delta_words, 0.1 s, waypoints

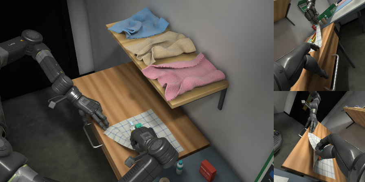R -5 905 677, -13 95 27, -40 -30 87, 0, tips 17 40 125, 24 52 125, 7 49 126, -10 43 56, -22 42 51. L -187 999 866, 30 94 -18, -81 35 47, 96, tips 16 13 123, 24 -106 124, 6 -106 126, -10 -40 66, -22 -39 60. Base. Camera 1771, 0 68 73, 100 1 0

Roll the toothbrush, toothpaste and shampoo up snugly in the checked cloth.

R left 23 down 11 near 11 tipnear 4 tipright 2t501523490i498491497m497487493r500500500l501499501 L left 1 down 2 tipleft 1t500500500i500500500m499506500r500500500l500500500 B500500500
